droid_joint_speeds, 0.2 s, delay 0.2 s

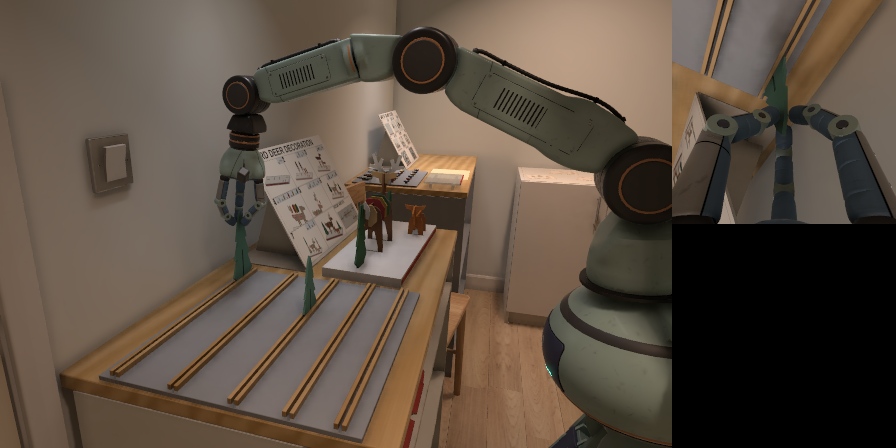R joints 3 50 49 1 66 -2, 688 -34 146, 14 0 -99, 99 -2 14, 12, tips 0 -14 146, 12 7 147, -12 7 147. Torso joints 285. Base. Camera 205 824 422, 29 -91 -29, -95 -30 0

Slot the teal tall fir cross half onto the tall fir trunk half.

[0.00, 0.00, 0.01, 0.00, 0.00, 0.00, 1.00, 0.000, 0.015, -0.012, -0.029, -0.018, -0.022, 0.029, -0.015, -0.022, 0.000, 0.000, 0.000, 0.00]
